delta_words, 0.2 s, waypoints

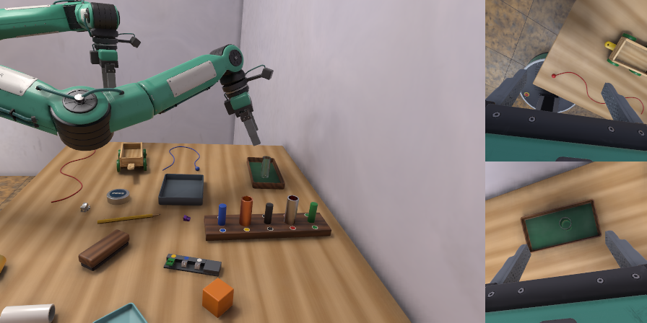R 55 274 845, 44 90 -1, 1 -1 -100, 110. L -402 217 1007, 0 100 0, 48 0 -88, 110. Camera 1208, 3 39 92, 100 -8 0

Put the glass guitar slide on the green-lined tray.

done
